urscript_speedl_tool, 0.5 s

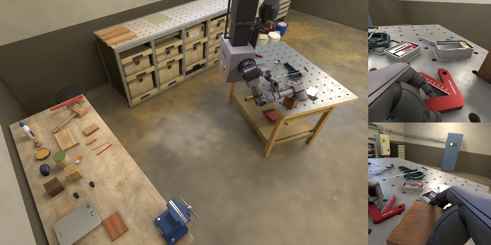R 938 1251 1461, -20 87 45, 79 -13 61, 96, tips 18 -11 123, 25 101 125, 5 99 126, -15 98 122, -38 93 107. L 858 1335 1663, 7 81 -58, -96 -9 -25, 12, tips 16 -27 125, 22 -63 127, 5 -44 74, -11 -40 66, -27 -38 60. Base. Camera 1348, -1 73 68, 100 2 0

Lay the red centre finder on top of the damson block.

speedl(in_tool([-0.005, 0.000, -0.001, 0.00, 0.09, 0.02]), a=5) # right
rq_move(0) # right
set_thumb([-0.005, -0.027, -0.013]) # right
set_index([0.004, 0.037, -0.018]) # right
set_middle([0.000, 0.035, -0.013]) # right
set_ring([-0.004, 0.033, -0.013]) # right
set_little([-0.008, 0.029, -0.018]) # right
speedl(in_tool([0.000, 0.000, 0.000, 0.00, 0.00, 0.00]), a=5) # left
rq_move(255) # left
set_thumb([0.011, -0.074, -0.044]) # left
set_index([-0.006, 0.074, -0.050]) # left
set_middle([0.000, 0.000, -0.010]) # left
set_ring([0.000, 0.000, -0.010]) # left
set_little([0.000, 0.000, -0.009]) # left
set_base([0.000, 0.000, 0.000])
